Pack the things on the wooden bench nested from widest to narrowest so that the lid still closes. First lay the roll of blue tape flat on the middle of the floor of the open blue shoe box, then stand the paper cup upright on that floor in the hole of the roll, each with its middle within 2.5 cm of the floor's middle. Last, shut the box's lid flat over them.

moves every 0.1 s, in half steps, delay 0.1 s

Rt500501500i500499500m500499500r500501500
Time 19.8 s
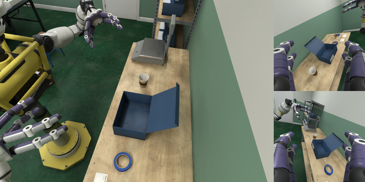C551 R409639334560514579578468447202t529383735i529616735m471616735r471384735e359744254 L450642492549518415417539461202t529617735i529383734m471383734r471617734e361713628

R507508499499504502500t500512500i500488500m500488500r500512500
R519518497499508508500
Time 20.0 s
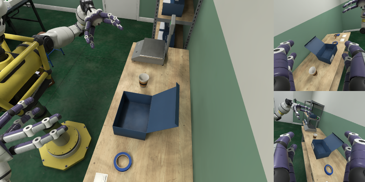C551 R409639334560514579578468446202t529385735i529615735m471615735r471385735e359744254 L450642492549518415417539461202t529617735i529383734m471383734r471617734e361713628

R532532496498514514500t500510499i500490499m500490499r500510499
R543546494497520518500t500506499i500490499m500490499r500510499
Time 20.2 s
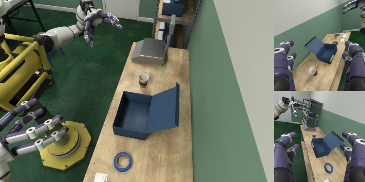C551 R412641333562517576577471444184t529395735i529605735m471605735r471395735e358744253 L450642492549518415417539461202t529617735i529383734m471383734r471617734e361713628

R552556493496524522500t500505500i500489500m500489500r500511500e480496481
R555558492497528525500t500506500i500488500m500488500r500512500e486488481
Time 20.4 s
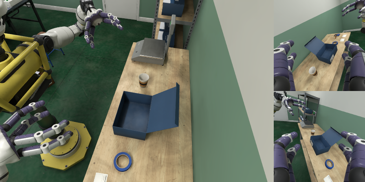C551 R419649332567524570574477437171t529400734i529596734m471596734r471404734e355744251 L450642492549518415417539461202t529617735i529383734m471383734r471617734e361712628

R558560491496528526500t500508500i500488500m500488500r500512500e489484478
R558560491495528524500t500508500i500488500m500488500r500512500e493478480
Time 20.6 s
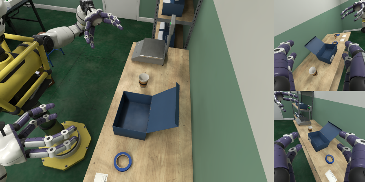C551 R424654332571530564570482431162t529403734i529591735m471591735r471409735e354743250 L450642492549518415417539461202t529617735i529383734m471383734r471617734e361712628

R558560491495528524500t500508500i500495500m500495500r500505500e500476483
R557558493495528524500t500508500i500496500m500496500r500504500e499466476
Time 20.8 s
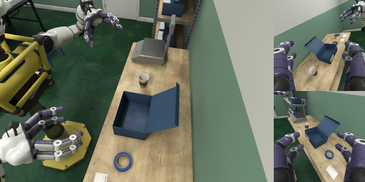C551 R432662330574539555563488423147t529410734i529583734m471583734r471417734e354740247 L450642491549518415417539461202t529617735i529383734m471383734r471617734e361712629

R558558491494528526500t500509500e484448455
R558556491495528524500t500501501i500491501m500491501r500509501e493448465
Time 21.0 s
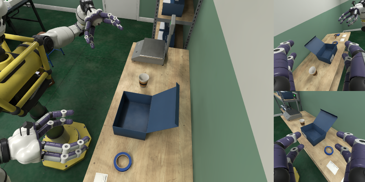C551 R437667329575545549558492419142t529414734i529582734m471582734r471418734e354738246 L451642492549519415417539461202t529617735i529383734m471383734r471617734e361712629

R558558489495528524500t500511501i500477500m500477500r500523500e511458483
R559560493497526525500t500503500i500494500m500494500r500505500e513454484
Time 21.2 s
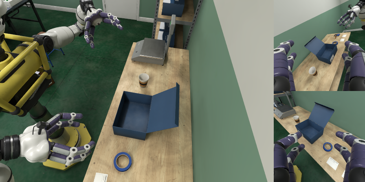C551 R443674328575553540550495414135t529416735i529577735m471577735r471423735e353732242 L450642491549518415417539461202t529617735i529383734m471383734r471617734e361712629

R561560492497526525500t500501499i500509499m500509499r500491499e514446482
R558556491496526522500i500514500m500514500r500486500e514440482
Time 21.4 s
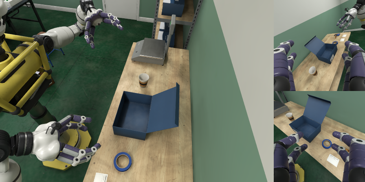C551 R450681327573561532541499409122t529422735i529569735m471569735r471431735e355728240 L451643492549519415417539461202t529617735i529383734m471383734r471617734e361712629

R559556492496526522500e523444492
R559556492497526523500e526440495
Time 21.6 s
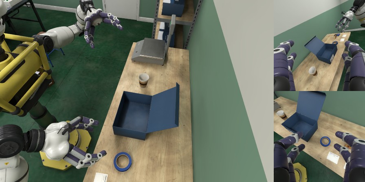C551 R456687325570567524532501405135t529419734i529579735m471579735r471420735e357721239 L450642491549519415417539461202t529617735i529383734m471383734r471617734e361712629

R561558492497526525500e529436497
R562558490497526525500e535440505
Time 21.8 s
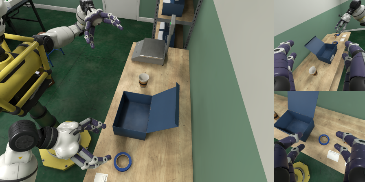C551 R462694324565574517522502403136t529419734i529580735m471580735r471420735e360715239 L451643492549519415417539461202t529617735i529383734m471383734r471617734e361712629

R561560492497524523500e533444509
R563562493497524523500e541450521
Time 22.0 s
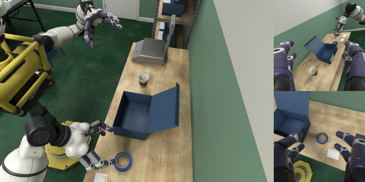C551 R469700323559580510513503401136t529419734i529580735m471580735r471420735e364708239 L450642492549519415417539461202t529617735i529383734m471383734r471617734e361712629

R562568490496524520500e545478533
R561580492497522518500e541504538
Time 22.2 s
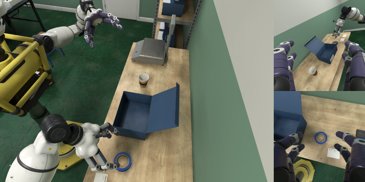C551 R475707322552585503503502400136t529419734i529580735m471580735r471420735e369703241 L450642491549519415417539461202t529617735i529383734m471383734r471617734e361712629

R552590495497516514500
R543592496499512508500
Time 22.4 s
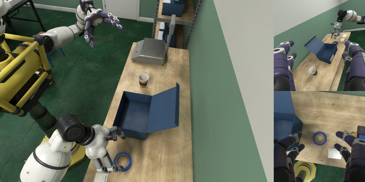C551 R481717321546589499496501400136t529419734i529580735m471580735r471420735e373702246 L450642492549519415417539461202t529617735i529383734m471383734r471617734e361712629

R529576497499506502500
R518560499498502499500
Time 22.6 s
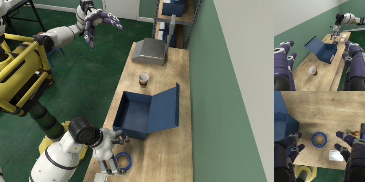C551 R485728320542591497492501400136t529419734i529580735m471580735r471420735e376707250 L450642492549519415417539461202t529617735i529383734m471383734r471617734e361712629

R509532499
R502512501
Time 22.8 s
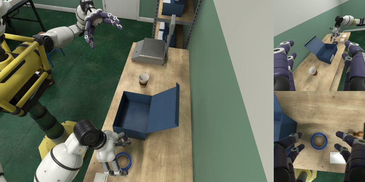C551 R487732320542591496492500400136t529419734i529580735m471580735r471420735e375709250 L450642492549518415417539461202t529617735i529383734m471383734r471617734e361712628

hold
hold
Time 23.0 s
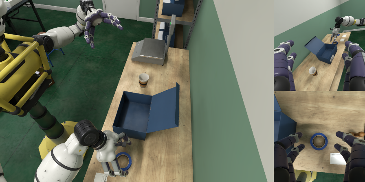C551 R487732320543590496492500400136t529419734i529580735m471580735r471420735e375710250 L450642492549518415417539461202t529617735i529383734m471383734r471617734e361712628

R500504500
R504516501
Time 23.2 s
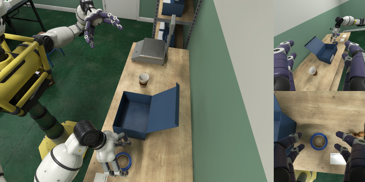C551 R487732320543590496492500400136t529419734i529580735m471580735r471420735e375710250 L450642492549518415417539461202t529617735i529383734m471383734r471617734e361713628

R506532500
R513552501e492520499
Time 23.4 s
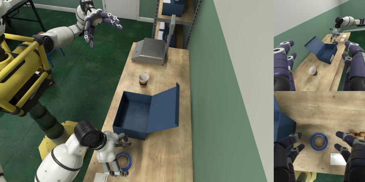C551 R487735320543590496492500400136t529419734i529580735m471580735r471420735e375711250 L450642492549518415417539461202t529617735i529383734m471383734r471617734e361713628

R515566500e488524497
R516570498
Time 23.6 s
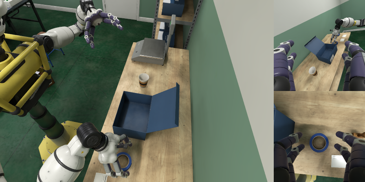C551 R489742320543590496492500400136t529419734i529580735m471580735r471420735e374714250 L450642492549518415417539461202t529617735i529383734m471383734r471617734e361712629

R514564497
R511550500
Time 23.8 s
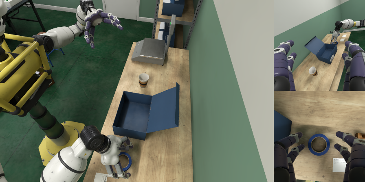C551 R490748320542590496492500400136t529419734i529580735m471580735r471420735e373715250 L450642492549518415417539461202t529617735i529383734m471383734r471617734e361712629

R506534500
R504516500
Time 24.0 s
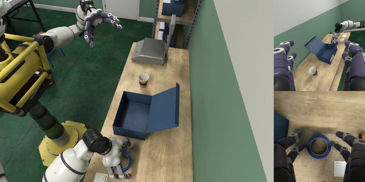C551 R491753320543590496492500400136t529419734i529580735m471580735r471420735e372718250 L450642492549518415417539461202t529617735i529383734m471383734r471617734e361712629

hold
hold
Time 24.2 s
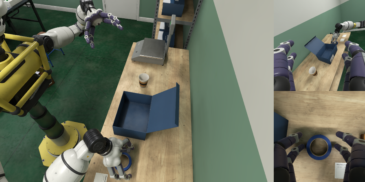C551 R492754320543590496492500400136t529419734i529580735m471580735r471420735e372719250 L450642492549518415417539461202t529617735i529383734m471383734r471617734e361712629

hold
Rt500516500i500489500m500489500r500511500 L523506496t500488500i500512500m500512500r500488500
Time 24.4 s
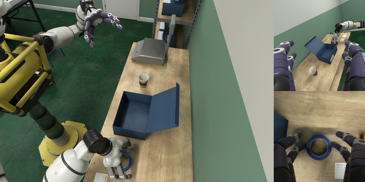C551 R492754320543590496492500400136t529419734i529580735m471580735r471420735e372719250 L450642492549518415417539461202t529617735i529383734m471383734r471617734e361712628

L548512493499502497500
Rt500511500i500489500m500489500r500511500 L574518487499504497500t500490500i500511500m500511500r500489500
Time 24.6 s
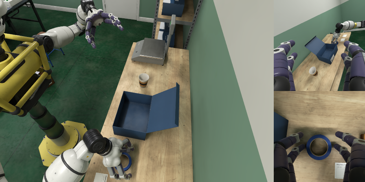C551 R492754320543590496492500400120t529429734i529575735m471575735r471425735e372719250 L454643491549518415417539461192t529609735i529391735m471391735r471609735e361711629

Rt500502500i500495500m500495500r500505500 L590522485498504495500t500494500i500511500m500511500r500489500
Rt500503500i500495500m500495500r500505500 L595522484498504495500t500495500i500511500m500511500r500489500e508430512
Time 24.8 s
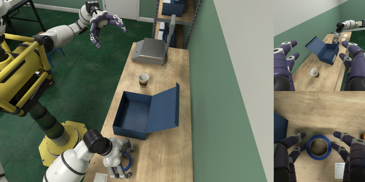C551 R492754320543590496492500400109t529434734i529569735m471569735r471431735e372719250 L462645489547518413416540463181t529604735i529397735m471397735r471603735e362708629

Ri500495500m500495500r500505500 L588522486497502497500t500494500i500511500m500511500r500489500
Rt500499500i500499500m500499500r500501500 L572516488497500497500t500493500i500511500m500511500r500489500
